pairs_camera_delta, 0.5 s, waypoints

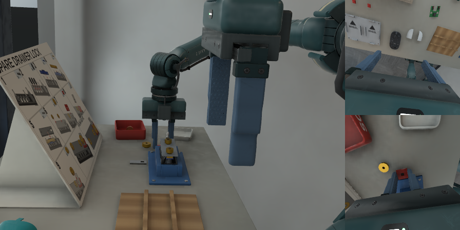R -27 76 1067, -4 97 25, 100 2 8, 27. L 53 14 387, -5 97 25, -7 -25 97, 110. Base. Camera 360, 5 -97 -25

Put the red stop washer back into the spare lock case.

R: position x=+7 y=-62 z=-36 grip=-6 | base forward=-1 left=+0 turn_left=+0.0
